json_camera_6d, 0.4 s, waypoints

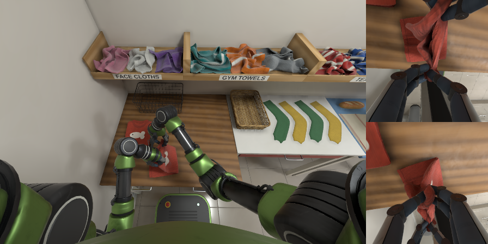R -122 120 789, 9 68 73, 100 -4 -9, 0, tips 0 -7 146, 12 10 148, -12 9 147. L -133 214 729, 9 54 84, 100 -4 -9, 0, tips 0 7 146, 12 -4 147, -12 -6 148. Base. Head 0 57. Camera 1680, 0 -54 -84
{"right": {"position": [-0.122, 0.120, 0.789], "rotation": [0.034, -0.733, 0.679, 0.995, -0.038, -0.090], "gripper": 0.000, "thumb": [0.000, -0.007, 0.146], "index": [0.012, 0.010, 0.148], "middle": [-0.012, 0.009, 0.147]}, "left": {"position": [-0.133, 0.214, 0.729], "rotation": [0.013, -0.842, 0.539, 0.995, -0.040, -0.087], "gripper": 0.000, "thumb": [0.000, 0.007, 0.146], "index": [0.012, -0.004, 0.147], "middle": [-0.012, -0.006, 0.148]}, "base": [0.000, 0.000, 0.000], "head": [0.000, 0.999]}

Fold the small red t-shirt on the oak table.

{"right": {"position": [-0.076, 0.109, 0.770], "rotation": [0.026, -0.732, 0.681, 0.999, -0.012, -0.050], "gripper": 0.000, "thumb": [0.000, 0.025, 0.125], "index": [0.012, -0.018, 0.133], "middle": [-0.012, -0.016, 0.133]}, "left": {"position": [-0.086, 0.203, 0.710], "rotation": [0.013, -0.840, 0.543, 0.999, -0.016, -0.048], "gripper": 0.000, "thumb": [0.000, -0.025, 0.124], "index": [0.012, 0.020, 0.132], "middle": [-0.012, 0.020, 0.132]}, "base": [0.000, 0.000, 0.000], "head": [0.000, 0.998]}
